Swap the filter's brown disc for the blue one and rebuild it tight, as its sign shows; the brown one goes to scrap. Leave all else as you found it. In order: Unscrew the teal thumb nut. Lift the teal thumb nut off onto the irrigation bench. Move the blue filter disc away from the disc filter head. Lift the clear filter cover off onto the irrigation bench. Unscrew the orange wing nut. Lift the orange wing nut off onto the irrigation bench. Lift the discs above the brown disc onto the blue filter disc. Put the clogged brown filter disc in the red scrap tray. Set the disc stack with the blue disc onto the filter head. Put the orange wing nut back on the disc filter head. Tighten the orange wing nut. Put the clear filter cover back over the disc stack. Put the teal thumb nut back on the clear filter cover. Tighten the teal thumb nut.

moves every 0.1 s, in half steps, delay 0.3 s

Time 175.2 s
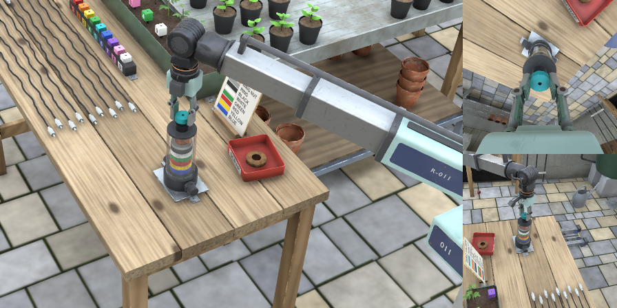C541 R489797623500600500585500448034e512745613

R500504500500652500500
R500504500500652500500
R500504500500652500500
R500504500500650500500
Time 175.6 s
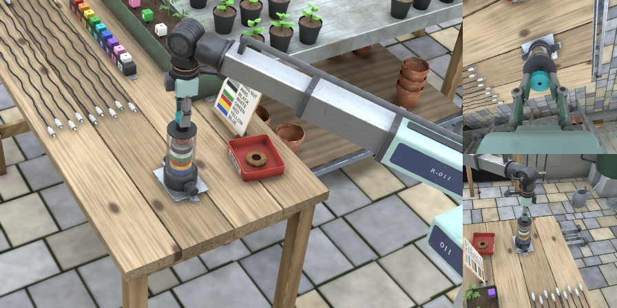C541 R489797623500600500517500401034e512745613

R500504500500650500500
R500504500500650500500
R500504500501652502500
R500504500501652502500
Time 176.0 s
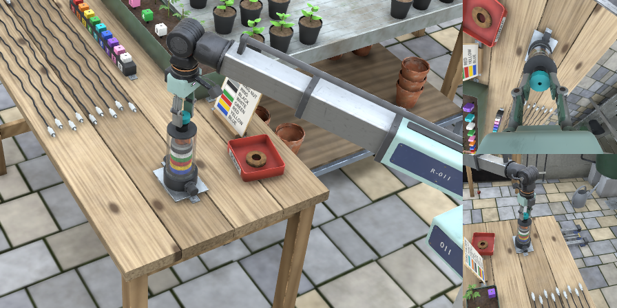C541 R489797623500600500445500416034e512745613

R500504500501652502500
R500504500501652502500
R500504500501652502500
R500502500501652502500
